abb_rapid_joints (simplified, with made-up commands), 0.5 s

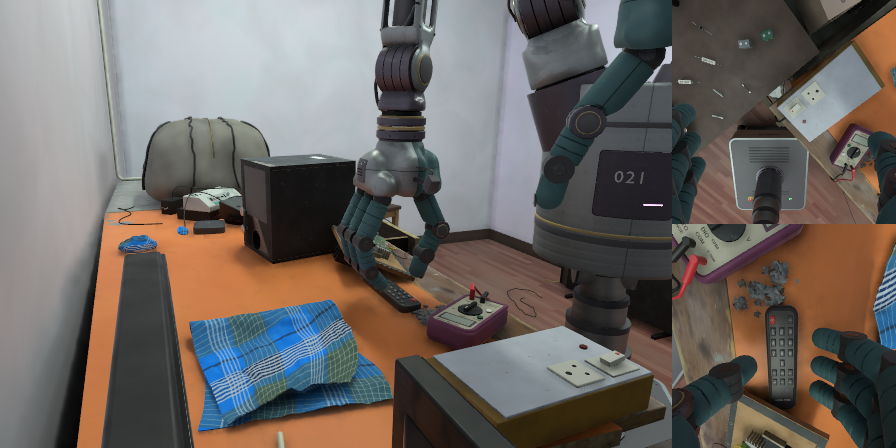R joints 12 44 -25 122 -10 7 32, 471 -442 824, 0 -1 -100, 63 -77 1, 65, tips 0 -48 232, 37 45 235, 0 46 235, -37 46 235. L joints -29 55 -9 84 -15 50 123, 717 -98 1028, 0 0 -100, 0 -100 0, 202, tips 0 120 232, 37 -117 234, 0 -117 234, -37 -117 234. Torso joints 197. Camera 1294 -272 1117, -92 -32 -25, -33 94 0
T_ROB_R: MoveAbsJ [12.0,43.6,-24.6,121.8,-10.4,7.0,31.9], v10, fine, tool0;
T_ROB_R: g_MoveTo 65.3;
T_ROB_R: Set_thumb [0.0,-48.0,231.7];
T_ROB_R: Set_index [36.8,45.3,234.8];
T_ROB_R: Set_middle [0.0,45.6,234.7];
T_ROB_R: Set_ring [-36.8,45.6,234.6];
T_ROB_L: MoveAbsJ [-28.6,55.2,-8.8,83.8,-14.7,50.1,123.3], v10, fine, tool0;
T_ROB_L: g_MoveTo 201.7;
T_ROB_L: Set_thumb [0.0,119.6,231.8];
T_ROB_L: Set_index [36.8,-116.9,234.5];
T_ROB_L: Set_middle [0.0,-116.9,234.5];
T_ROB_L: Set_ring [-36.8,-116.9,234.5];
Set_torso [197.3];

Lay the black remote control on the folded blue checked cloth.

T_ROB_R: MoveAbsJ [14.5,47.8,-23.5,120.3,-10.1,3.4,31.5], v80, fine, tool0;
T_ROB_R: g_MoveTo 65.8;
T_ROB_R: Set_thumb [0.0,-48.1,231.5];
T_ROB_R: Set_index [36.9,45.7,234.9];
T_ROB_R: Set_middle [0.0,45.7,234.8];
T_ROB_R: Set_ring [-36.9,45.7,234.5];
T_ROB_L: MoveAbsJ [-28.6,55.3,-8.8,83.7,-14.7,50.2,123.3], v10, fine, tool0;
